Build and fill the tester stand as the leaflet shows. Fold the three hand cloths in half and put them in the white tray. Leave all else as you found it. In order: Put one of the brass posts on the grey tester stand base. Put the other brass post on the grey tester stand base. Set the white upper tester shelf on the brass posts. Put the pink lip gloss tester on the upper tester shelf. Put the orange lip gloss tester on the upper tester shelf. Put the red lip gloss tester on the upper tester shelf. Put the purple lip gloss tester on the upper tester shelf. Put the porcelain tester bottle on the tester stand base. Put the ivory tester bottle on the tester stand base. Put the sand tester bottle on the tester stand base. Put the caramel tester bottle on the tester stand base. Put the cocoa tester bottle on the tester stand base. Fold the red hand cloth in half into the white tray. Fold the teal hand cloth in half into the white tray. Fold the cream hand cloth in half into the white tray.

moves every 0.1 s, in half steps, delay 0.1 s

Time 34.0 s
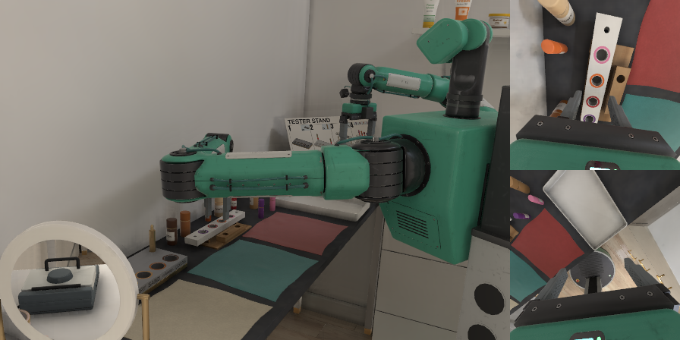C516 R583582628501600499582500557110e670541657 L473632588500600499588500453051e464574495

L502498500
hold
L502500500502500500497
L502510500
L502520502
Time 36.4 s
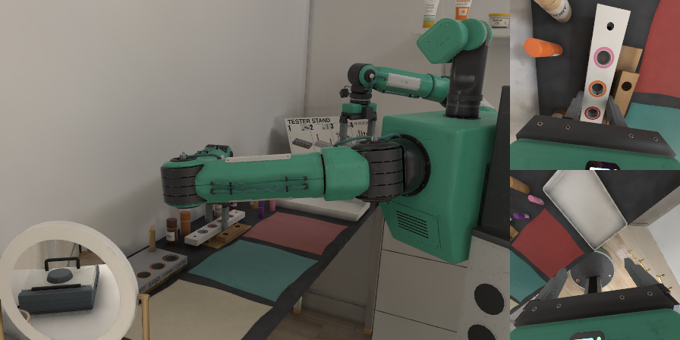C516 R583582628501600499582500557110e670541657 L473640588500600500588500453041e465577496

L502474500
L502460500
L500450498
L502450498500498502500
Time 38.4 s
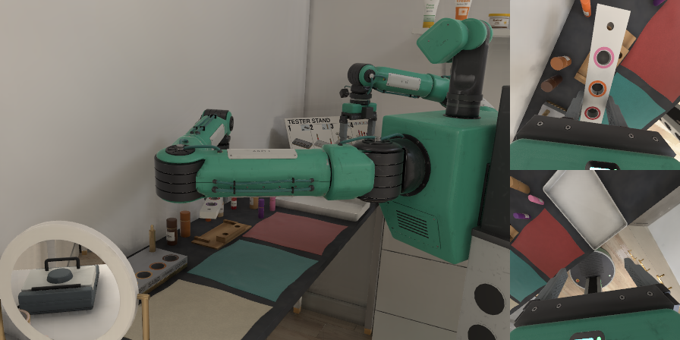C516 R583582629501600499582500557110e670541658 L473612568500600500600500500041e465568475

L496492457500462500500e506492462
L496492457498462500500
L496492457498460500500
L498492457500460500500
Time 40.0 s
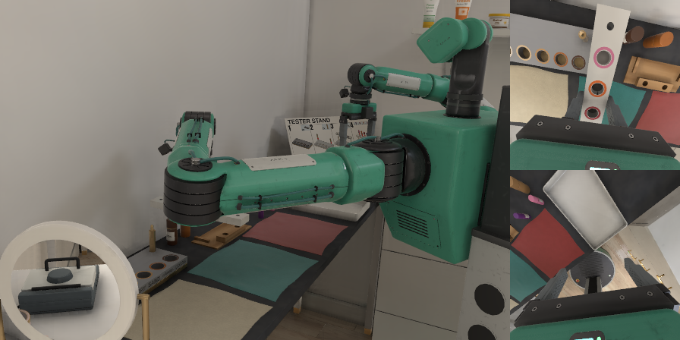C516 R583582628501600499582500557110e670541658 L463609533501600500535500594041e476566443

L480496471500462502500
L480496469500462502500
L480496471500462500500
L478496471500462500500
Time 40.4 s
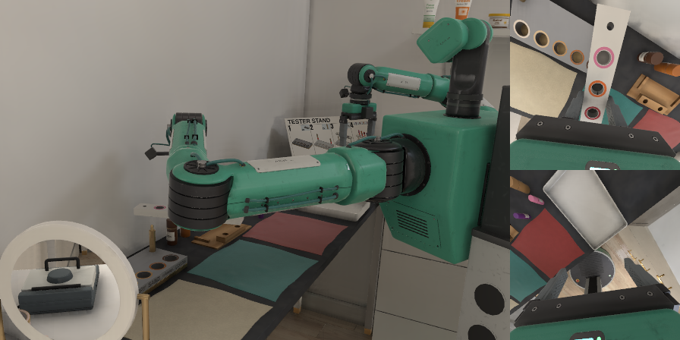C516 R583582628501600499582500557110e670541658 L459609528500600500510500599041e479566438

L478496471500462500500
L480496471500462502500
L480496471500460502500
L480496471500462500500
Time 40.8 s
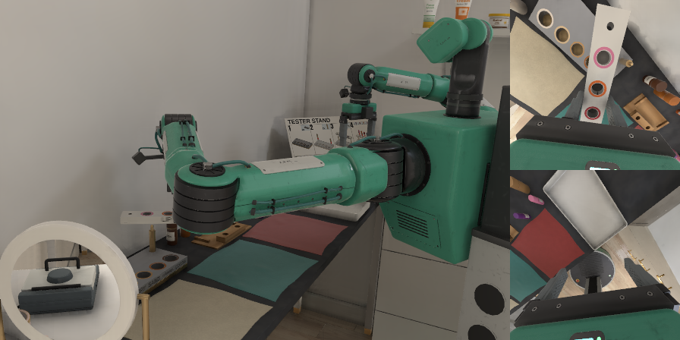C516 R583582628501600499582500557110e670541658 L454609521500600500481500598041e482565434

L478496471500462500500
L474498474500462502500e503504490
L465498479500462502500e501506496
L456500485502462500500e493504505
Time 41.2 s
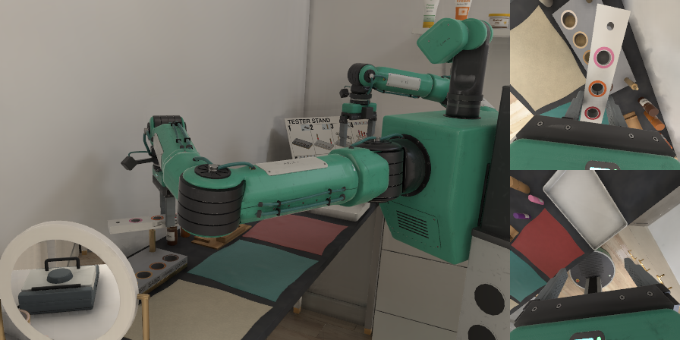C516 R583582628501600499582500557110e670541657 L447609516500600499453501589041e484566431

L449502490502460500500
L447504490500460502500
L445504490500462502500
L445502492500462500500
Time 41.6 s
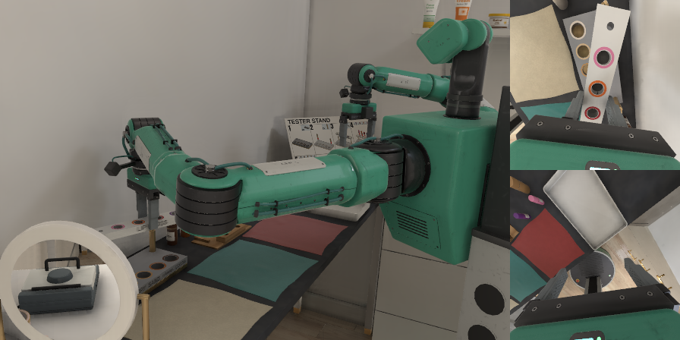C516 R583582628501600499582500557110e670541658 L435611514500600500430500571041e482566434

L447502492500462500500
L453506493500466502500
L460512494500470502500
L477516495500478502500
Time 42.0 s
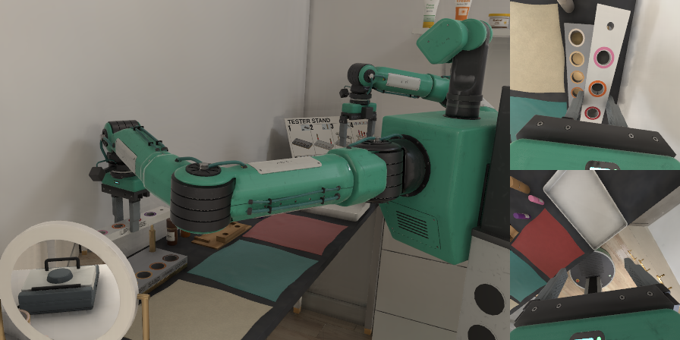C516 R583582628501600499582500557110e670541658 L424613512501600500414501550041e479566438

L488516496500486502500
hold
hold
L502496500
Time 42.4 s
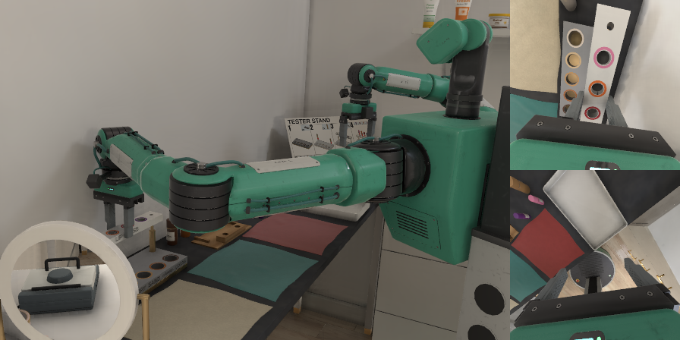C516 R583582628501600499582500557110e670541658 L422616512500600500411500545041e479566438

hold
hold
L504500499
L504504499
L504506499
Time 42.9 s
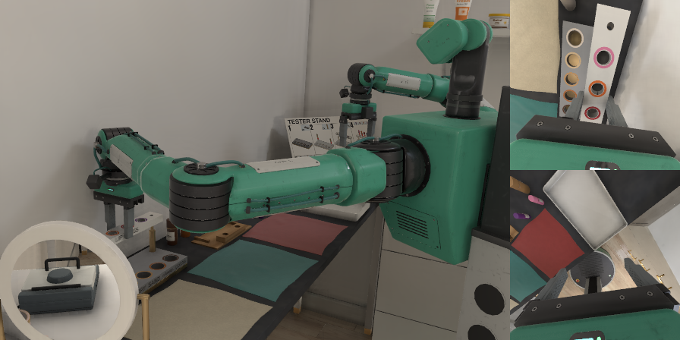C516 R583582628501600499582500557110e670541658 L422617512500600500411500545041e479566438

L504506501
L502506500
L502506498
L502504498
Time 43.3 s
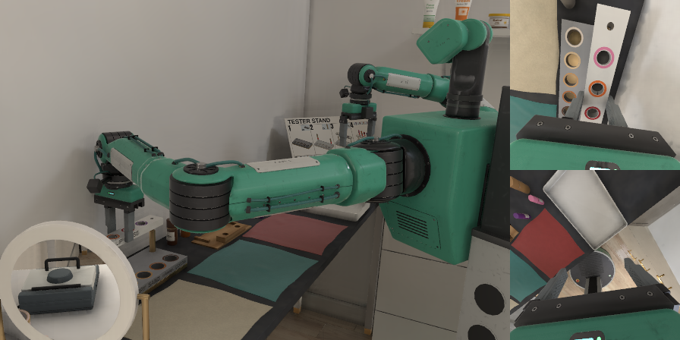C516 R583582628501600499582500557110e670541657 L422619512500600500411500545041e479567438

L504504501
L504504501
L502504498
L502502498
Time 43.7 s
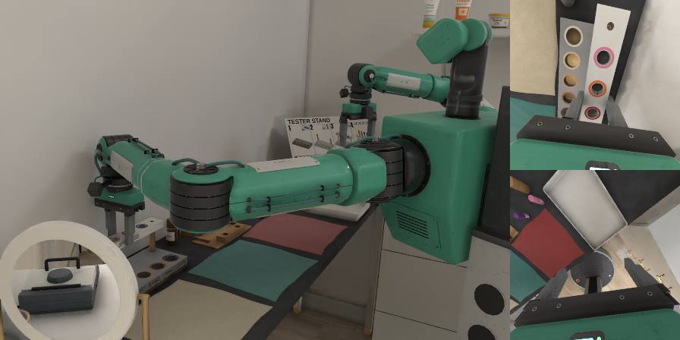C516 R583582628501600499582500557110e670541657 L422621512500600500411500545041e479567438

hold
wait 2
L502498500
L502502500
L502504498
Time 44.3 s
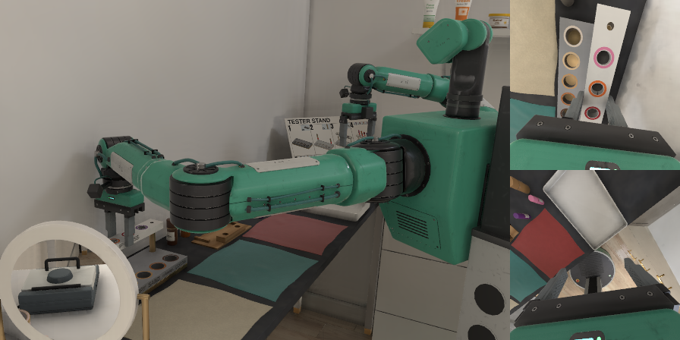C516 R583582628501600499582500557110e670541657 L422622512500600500411500545041e479567438

L504502499
L504502499
L502504500500500500500
hold
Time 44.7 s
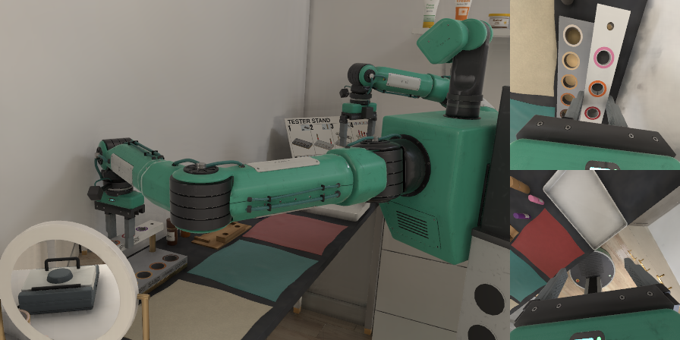C516 R583582628501600499582500557110e670541658 L423622512500600500411500545041e479567438

hold
L502504498500500500514
L502500498
hold
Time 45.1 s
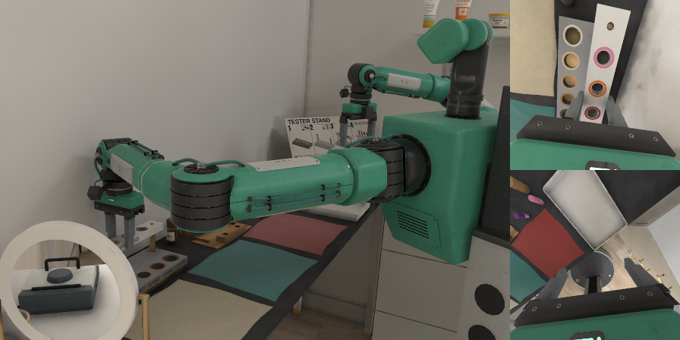C516 R583582628501600499582500557110e670541658 L422623512500600500410500545056e479567438

L504492501
hold
hold
hold
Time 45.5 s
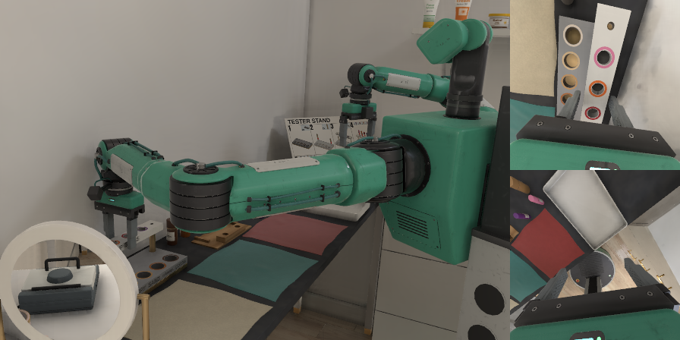C516 R583582628501600499582500557110e670541657 L423622512500600500411500545055e479567438

L502484498
L502470500
L504452501
L509442505500502500500
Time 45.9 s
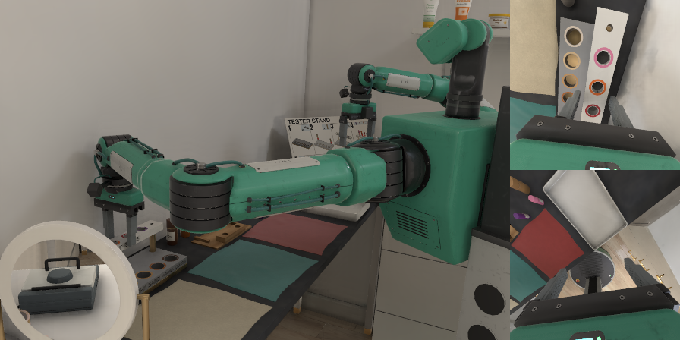C516 R583582628501600499582500557110e670541658 L423618512500600500411500545055e479566438

L528448516498512502500
L548464531495522503500
L564478544495528505500
L573484551495534505500
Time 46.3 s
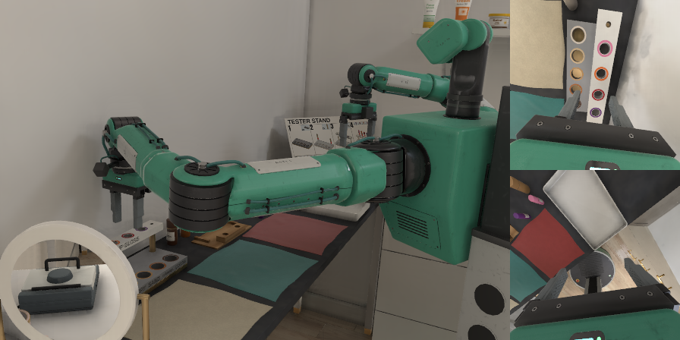C516 R583582628501600499582500557110e670541658 L429609517498600498416500554055e478566439

L579488552495536503500
L579490554495536503500
L578492558495536505500e481496536
Re498496500 L576494564495536505500e477494545
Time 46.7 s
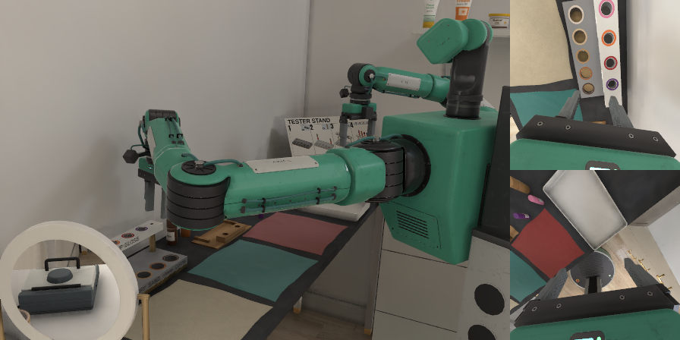C516 R583582628501600499582500557110e670541658 L446607529494600496434499575055e476566444

L568500575497534506500e473498559
L558504585499532506500e471502573
L555508591499532504500e470498580
L555506591501532506500e471500585
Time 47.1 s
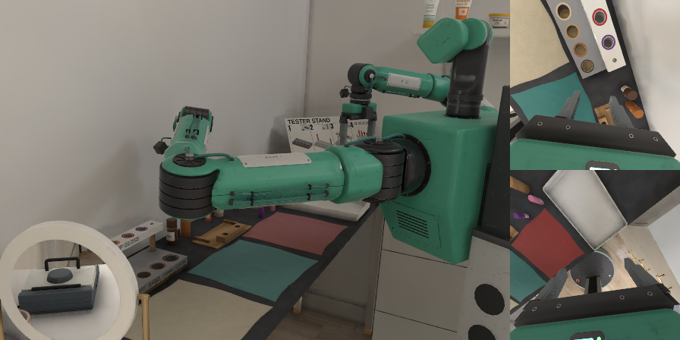C516 R583582628501600499582500557110e670541657 L460608548487599496457498590055e469566458

L555506591501532506500
L556508589501532506500
L555508591501532506500
L555508593501530506500
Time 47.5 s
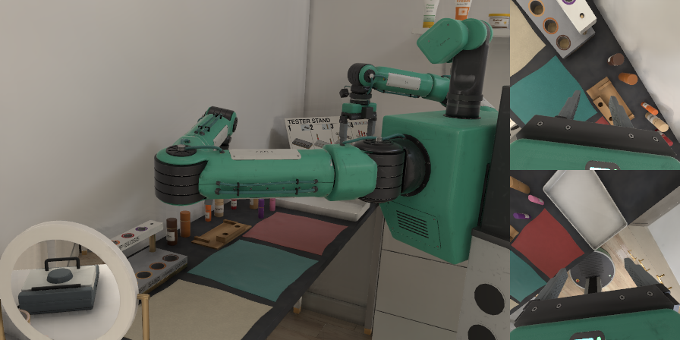C516 R583582628501600499582500557110e670540657 L470610565482598499477497597055e465567477

L553506593501530506500e491500600
L555508591501532506500e498498599
L555506591501532506500e504498598
L555506591501532506500
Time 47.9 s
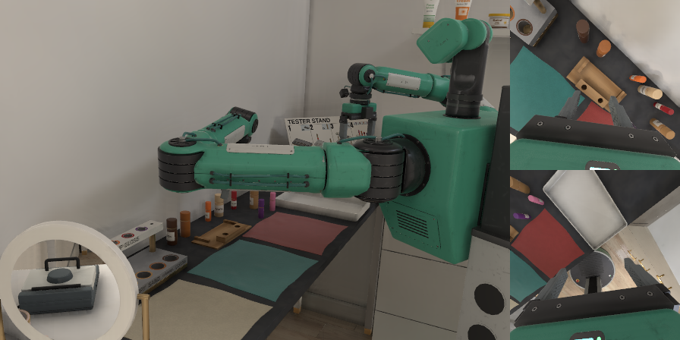C516 R583582628501600499582500557110e670541657 L482612586478597504501496600055e464566499

L555506593501532506500
L555508591501532506500
L555508591503532508500
L555508591503532508500e529500593
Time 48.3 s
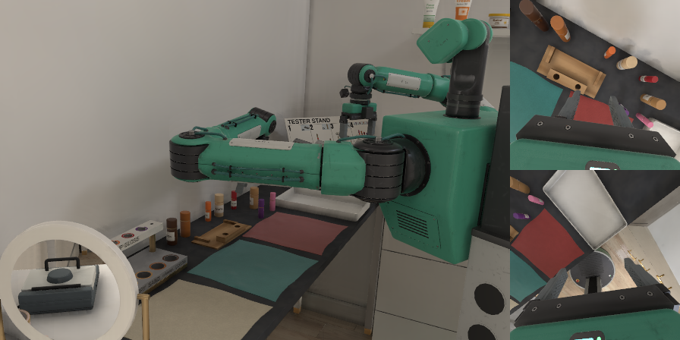C516 R583582629501600499582500557110e670540657 L494614609474596510527497596055e468568519

L555508591501532506500e532498588
L554506589501530506500e536498586
L552508586501530506500
L551508582501528506500
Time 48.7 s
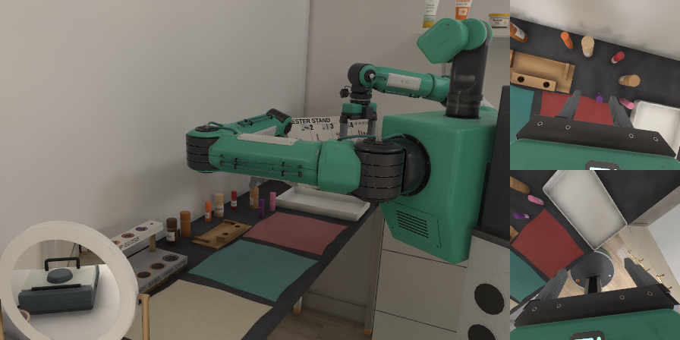C516 R583582629501600499582500557110e670541657 L504616626473595516546499589055e476567538

L542518569501520504500
L535528554502512502500
L525532538502506500500
L520530527
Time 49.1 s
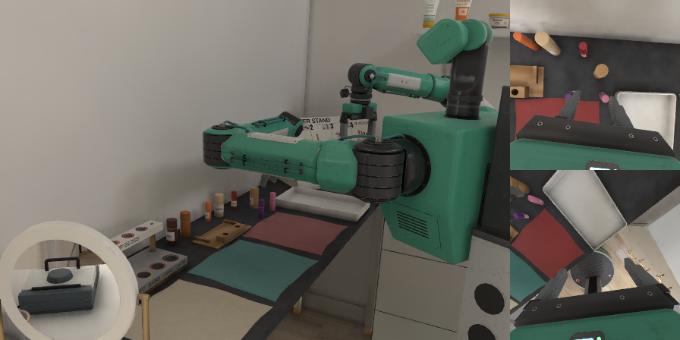C516 R584582629501600499582500557110e670541657 L513621640472594519558500582055e483570549

L514524516
L509514509
L504506503
hold
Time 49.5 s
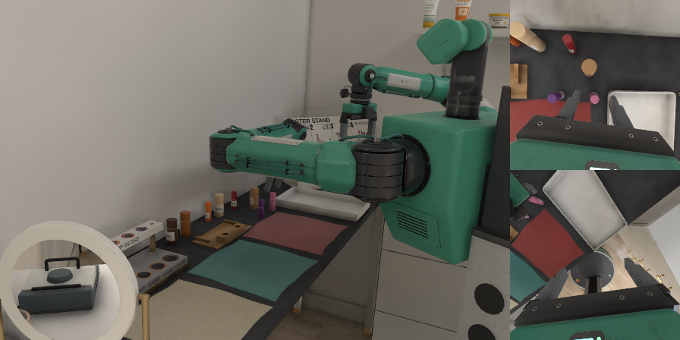C516 R584582629501600499582500557110e670541657 L515625644473594520558500582055e485572552

hold
L500498498
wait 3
L498498498
hold
hold
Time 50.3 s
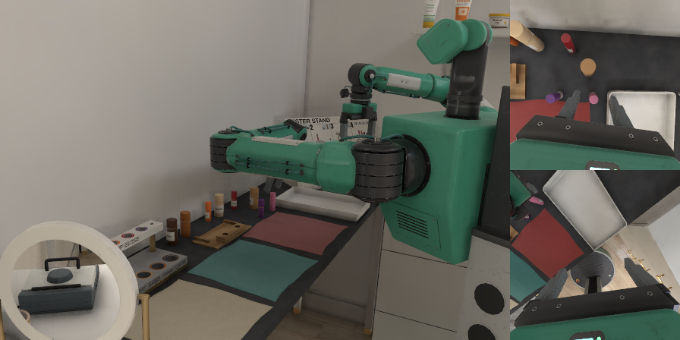C516 R584582629501600499582500557110e670541657 L515626644473594520558500582055e485572552

hold
L501508496500502500482e502500502
L501518496
L500526498
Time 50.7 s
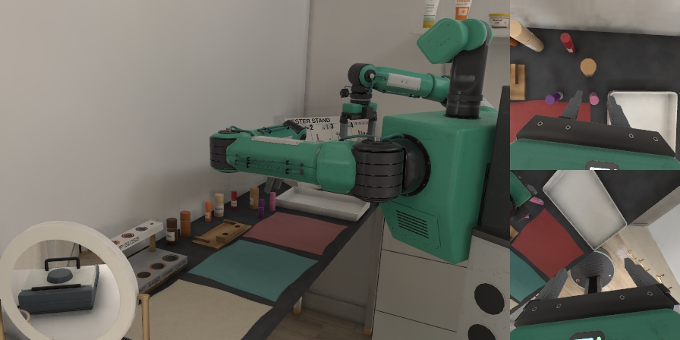C516 R584582629501600499582500557110e670540657 L515628644473594520559500581037e485573551

L500532498500500502500
L500530498
L502526498
L502520498
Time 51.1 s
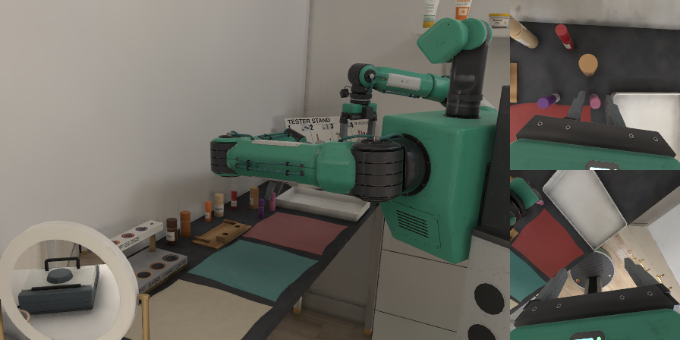C516 R584582629501600499582500557110e670540657 L515634644472594520559501581037e486576552

L500514498
hold
hold
L500498498
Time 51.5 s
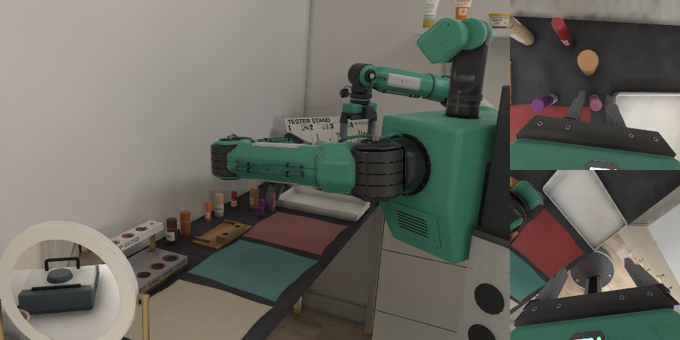C516 R584582629501600499582500557110e670540657 L515636644472594520559501581037e486577552

hold
L500500498502500500462
hold
L500498498
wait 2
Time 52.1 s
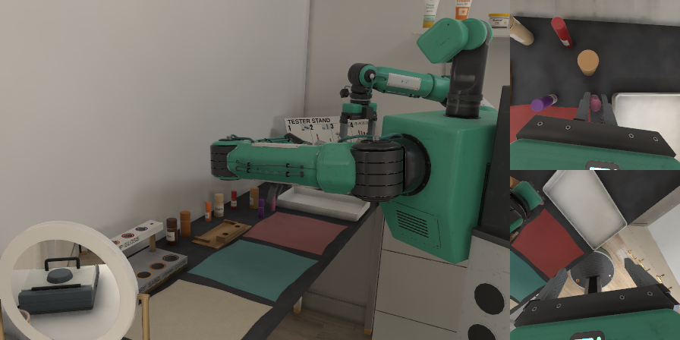C516 R584582629501600499582500557110e670540657 L515637644472594520559500581018e486578552

hold
L500486498
L500470498
L500450498e499470504
L500434498
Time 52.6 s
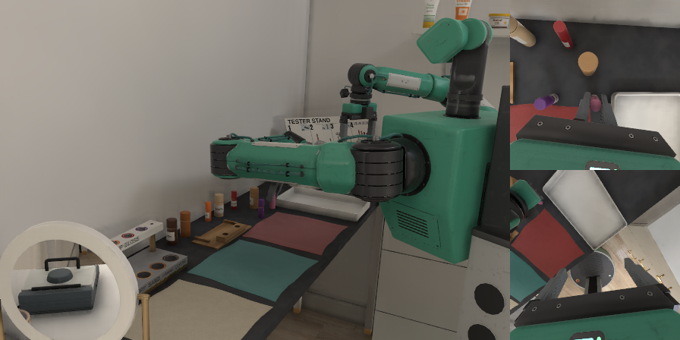C516 R583582629501600499582500557110e670540657 L515633644472594520559500581018e485574552

L499424496
L494426489
L479442465500498500500
L465460438498496500500
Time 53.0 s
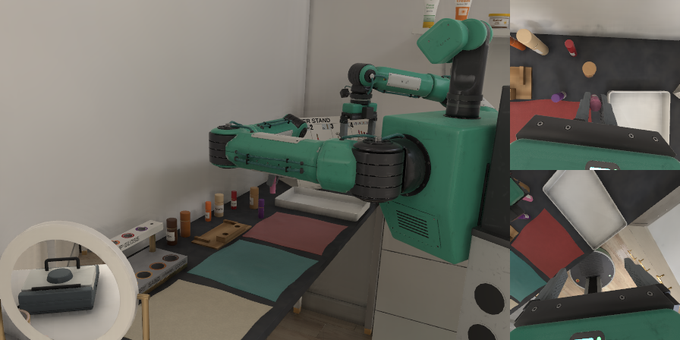C516 R584582629500600499582500557110e670540657 L514618642472594521559500581018e483567549

L451474418500494500500e454486427
L445482409500494500500e453490418
Re497510504 L443486407498494500500e456494413
L445488407498494500500e461498409
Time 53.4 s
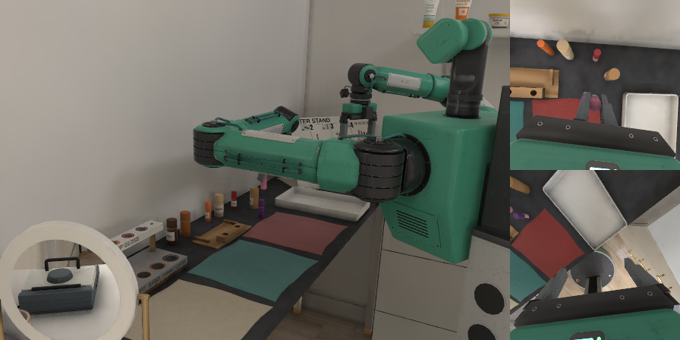C516 R583582629500600499582500557110e670541658 L503612625471594520555500583018e472565531

L447488407498494500500e465498406
L445486407500494500500e472498405
L445486407500494500500e476500401
L445486407498494500500e481498398
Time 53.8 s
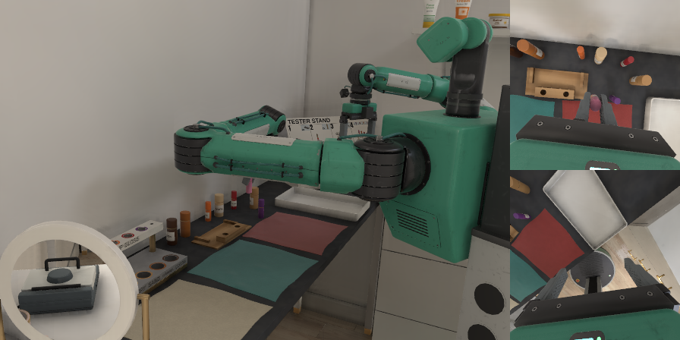C516 R583582628501600499582500557110e670541658 L492610605471594518552499585018e466565509

L445484407498494500500e488498401
L445486407498494502500e494498402
L445486409500494502500e499498397
L447484409500494500500
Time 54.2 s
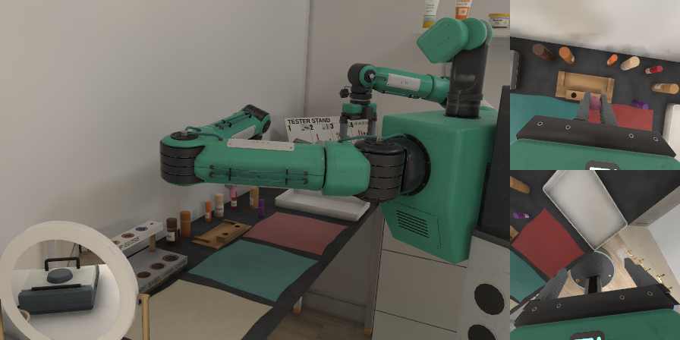C516 R583582628501600499582500557110e670541658 L478607583470594517548500588018e464564486

L447486409498494500500
L445488409498494500500
L440492412
L436492414
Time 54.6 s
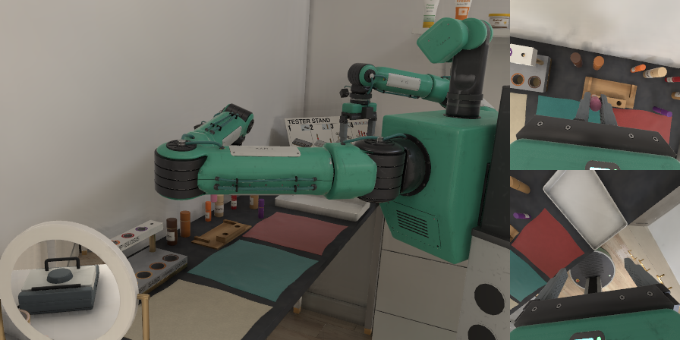C516 R583582628501600499582500557110e670541658 L467605566470594515545500589018e468565464

L436494416
L438496416
L435494418500500502500
L435494418
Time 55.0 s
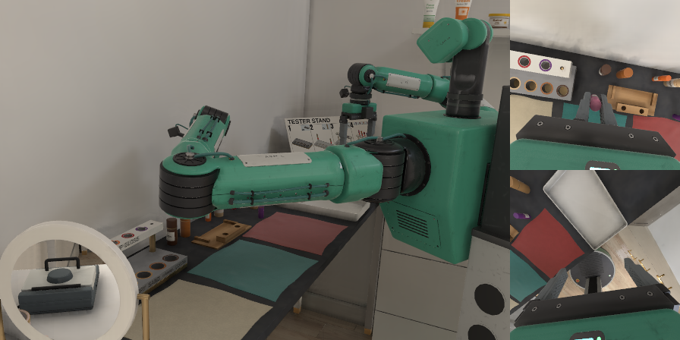C516 R583582628501600499582500557110e670541658 L453605547470594516545499589018e475566445

L436494416
L436494416
L435494418498500502500
L435494418e528506460
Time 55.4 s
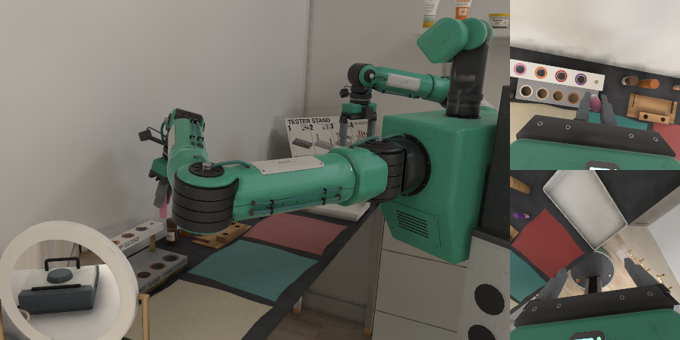C516 R583582628501600499582500557110e670541658 L437604527470594515545500589018e483565431

L435494418e528510464
Re498504502 L437494418e525508469
L443494423
L448494430
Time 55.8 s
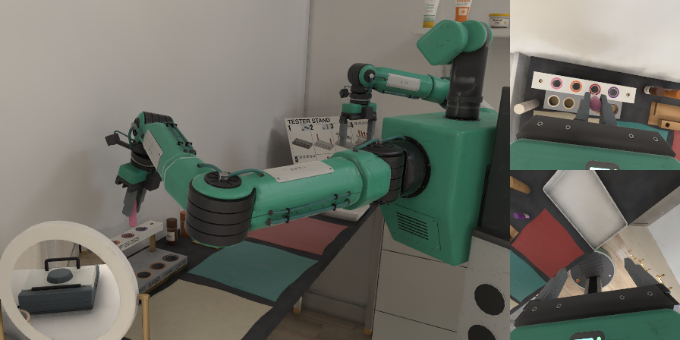C516 R583582628501600499582500557110e670542658 L424603511470594515545500589018e489567424

L456498441
L463502452
L473512462
L484520469
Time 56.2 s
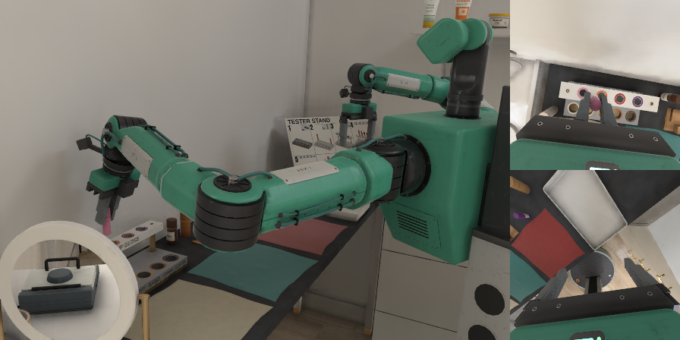C516 R583582628501600499582500557110e670542658 L415604499470594515545500589018e492567421

L493520481
L496516489
hold
L502500498
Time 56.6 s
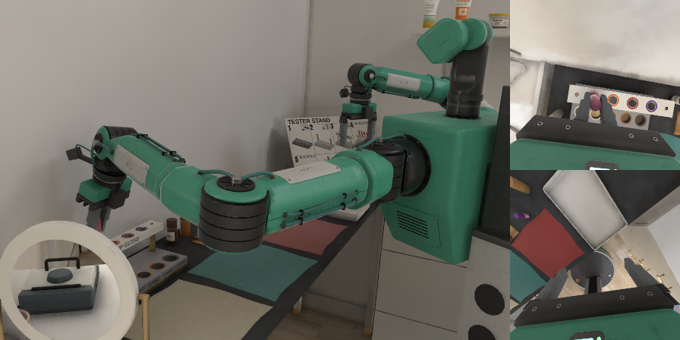C516 R583582628501600499582500557110e670542658 L413609496470594515545500589018e493567420

hold
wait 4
L504496501
hold
hold
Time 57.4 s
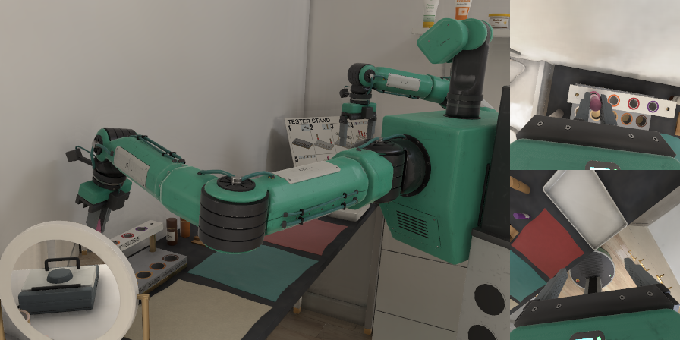C516 R583582628501600499582500557110e670542658 L413609496469594515545500589018e493567420

hold
L502500498
L502504498
L504508499
L504508501
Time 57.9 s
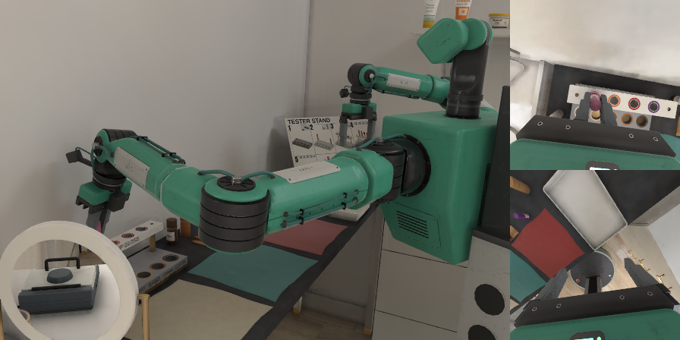C516 R583582628501600499582500557110e670542658 L413610496470594515545500589018e493567420

L502510500
L502512500
L502512498
L504510499
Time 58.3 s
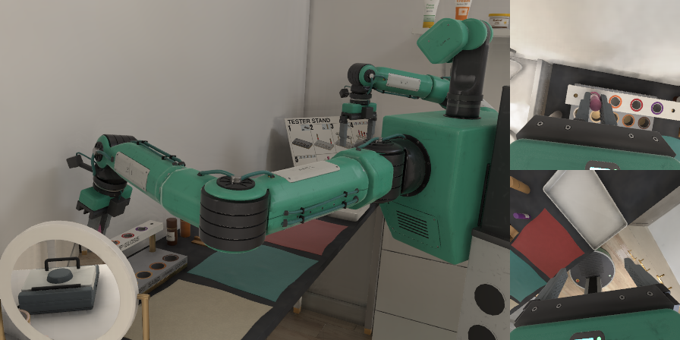C516 R583582628501600499582500557110e670542658 L413613496469594515545500589018e493566420

L504508499
L502506500e493506503
Re498492498 L502504500e495508503
L502502500
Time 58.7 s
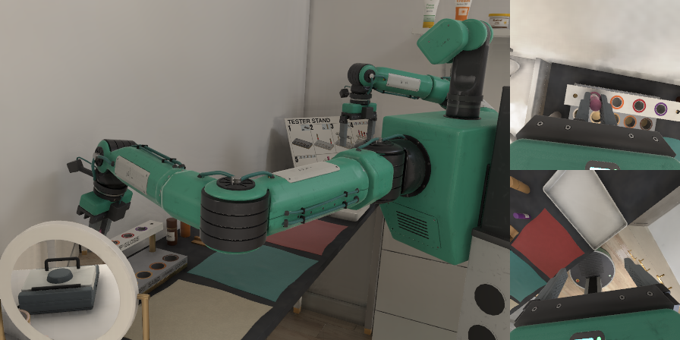C516 R583582628501600499582500557110e670542658 L413615496469594515545500589018e493567420

hold
hold
hold
L502500500500500498518
hold
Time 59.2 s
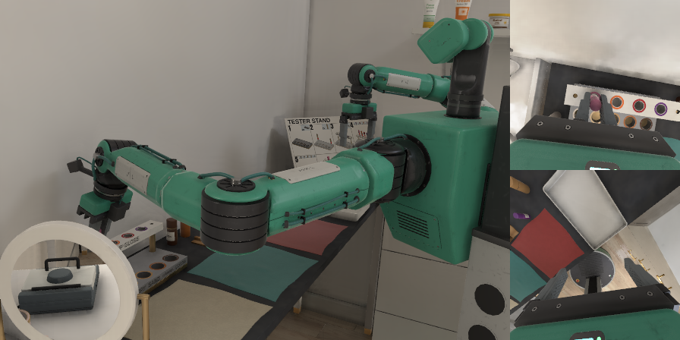C516 R583582628501600499582500557110e670541658 L413615496469594515545500589018e493567420

L502498500500500500500
hold
L504494499
hold
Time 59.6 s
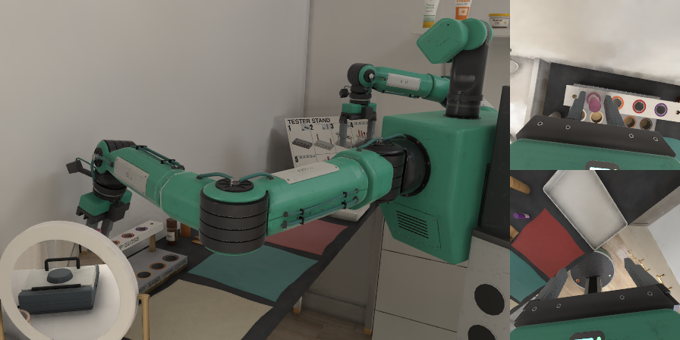C516 R583582628501600499582500557110e670541658 L413615496470594515545500589036e493567420

hold
hold
L504486499
L506470499
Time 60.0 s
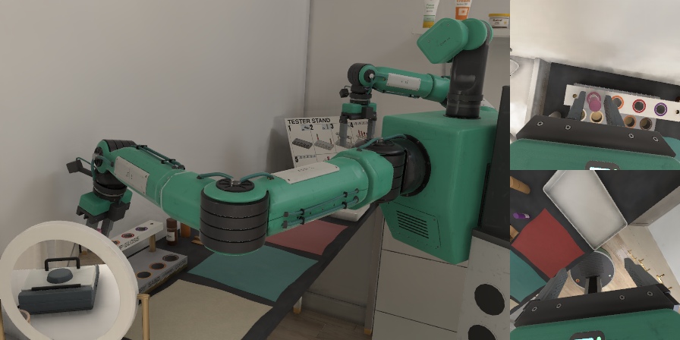C516 R583582628501600499582500557110e670541658 L413614496470594515545500589036e493567420

L508454499
L512446502
L521452521
L533468547
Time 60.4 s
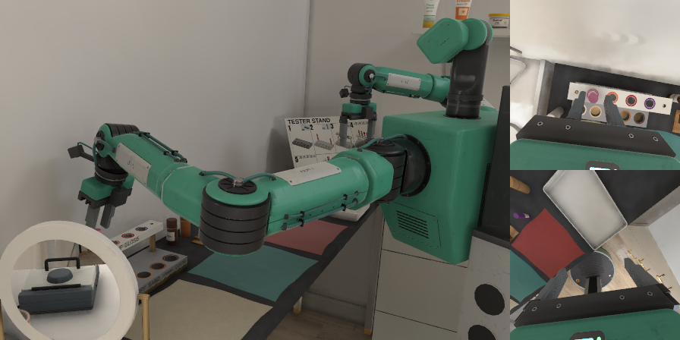C516 R583582628501600499582500557110e670541658 L415604497470594515545500589036e493567420

L544484571
L550496584
L554500589
L555502591
